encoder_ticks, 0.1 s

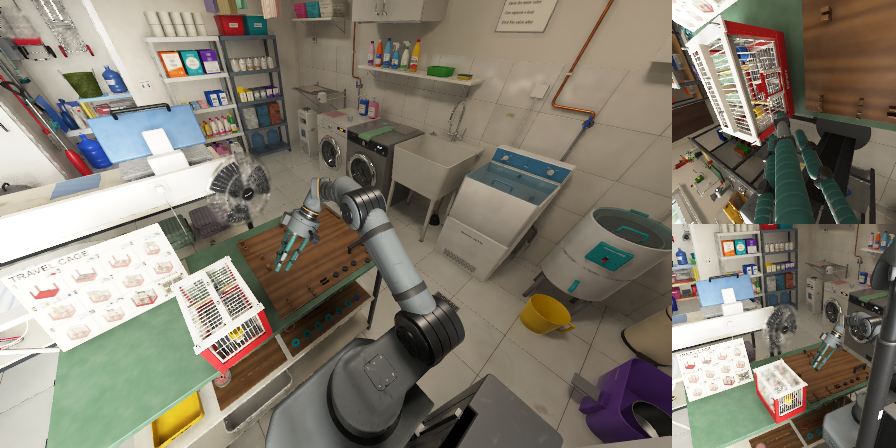R joints 94 -85 54 63 13 91 -86, 510 -39 224, -3 64 -77, 58 -61 -54, 36. Torso joints 846. Base. Camera 6 116 847, 59 -47 -66, -62 -78 0
3118,1077,2660,2766,2198,3088,1065,36,846,0,0,2048

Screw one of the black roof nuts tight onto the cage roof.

3142,1093,2670,2759,2130,3078,970,36,846,0,0,2048
